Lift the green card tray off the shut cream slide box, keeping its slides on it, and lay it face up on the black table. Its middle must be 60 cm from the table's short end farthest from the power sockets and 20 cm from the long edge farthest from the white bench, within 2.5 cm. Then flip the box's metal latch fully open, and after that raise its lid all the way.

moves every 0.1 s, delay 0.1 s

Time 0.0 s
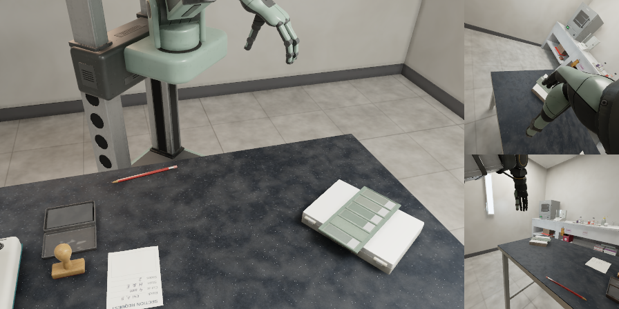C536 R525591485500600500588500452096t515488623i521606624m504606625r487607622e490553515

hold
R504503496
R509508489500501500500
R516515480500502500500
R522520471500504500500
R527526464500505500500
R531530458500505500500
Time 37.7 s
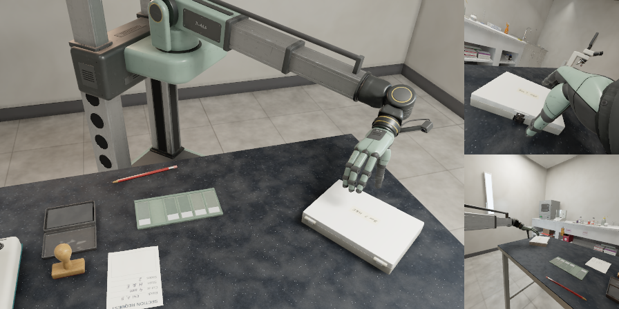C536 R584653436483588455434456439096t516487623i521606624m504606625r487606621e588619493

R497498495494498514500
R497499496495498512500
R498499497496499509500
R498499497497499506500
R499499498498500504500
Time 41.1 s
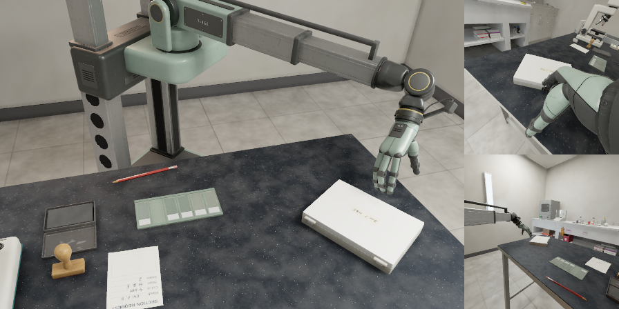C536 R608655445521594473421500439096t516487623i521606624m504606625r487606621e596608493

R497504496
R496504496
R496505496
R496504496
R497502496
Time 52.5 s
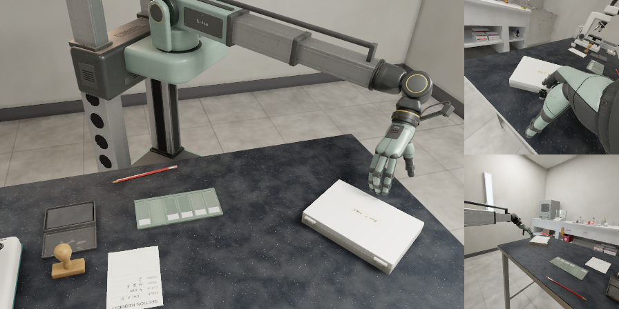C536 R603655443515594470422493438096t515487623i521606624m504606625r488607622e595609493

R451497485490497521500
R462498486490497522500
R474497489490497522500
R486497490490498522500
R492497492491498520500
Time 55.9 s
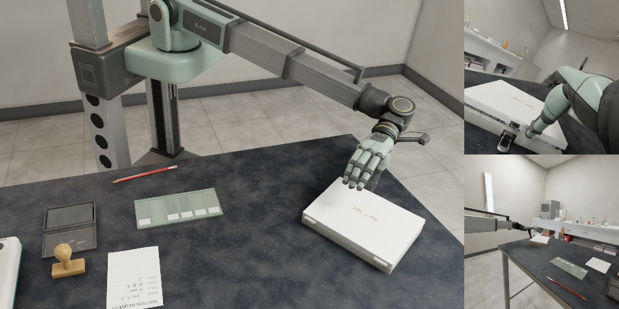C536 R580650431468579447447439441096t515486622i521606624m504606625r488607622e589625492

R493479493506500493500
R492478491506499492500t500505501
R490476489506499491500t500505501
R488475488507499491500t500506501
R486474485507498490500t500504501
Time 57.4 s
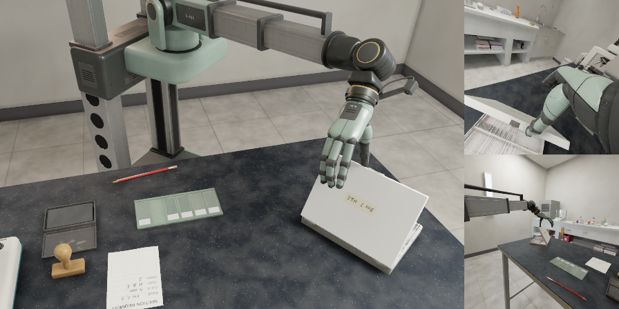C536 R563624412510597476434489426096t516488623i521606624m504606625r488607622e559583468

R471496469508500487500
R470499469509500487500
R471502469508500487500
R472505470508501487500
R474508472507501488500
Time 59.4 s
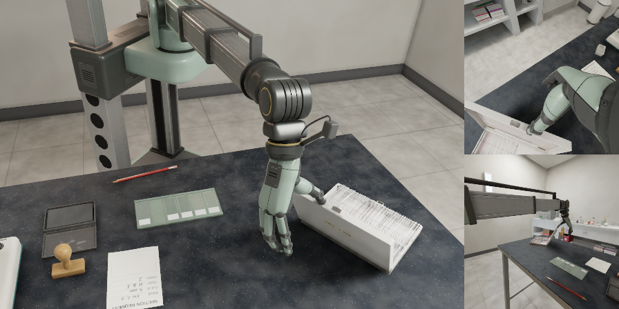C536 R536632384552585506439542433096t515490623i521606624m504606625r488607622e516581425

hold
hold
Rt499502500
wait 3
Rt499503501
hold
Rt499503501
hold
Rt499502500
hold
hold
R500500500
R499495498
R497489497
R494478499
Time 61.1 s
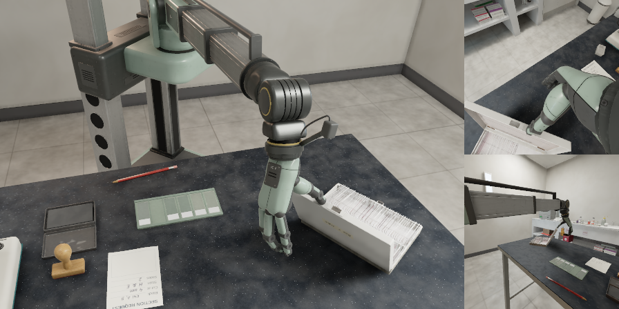C536 R536631383552585506439542433096t515490623i521606624m504606625r488607622e516581425

R491468502t500499501
R489461506t500497500
R489459509t500496500
R490461509
R491466509
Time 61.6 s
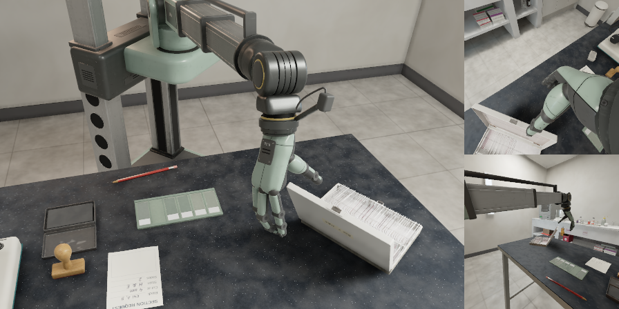C536 R533620384552585506439542432096t515489623i521606624m504606625r488607622e513571426

R493471507
R494478506
R497485504
hold
hold
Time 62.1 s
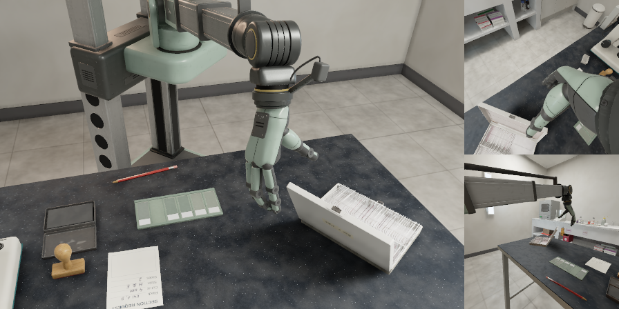C536 R529609387552585506439542433096t515488623i521606624m504606625r488607622e510561429

hold
hold
hold
hold
R501500501
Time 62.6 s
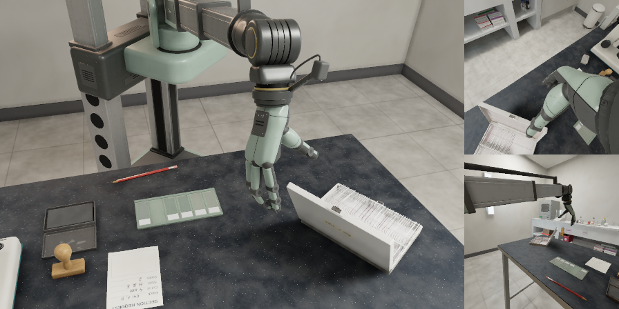C536 R529608387552585506439542433096t515488623i521606624m504606625r488607622e510560429

hold
hold
hold
hold
hold
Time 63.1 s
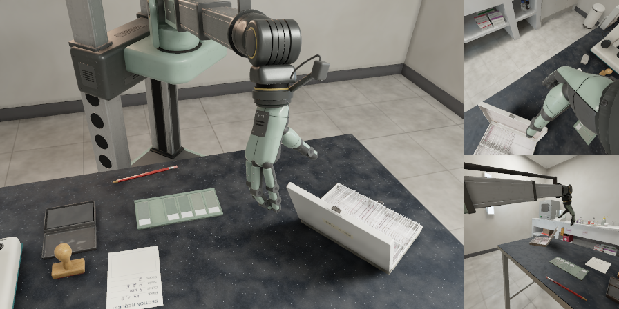C536 R529609387552585506439542433096t515488623i521606624m504606625r488607622e510561429

done
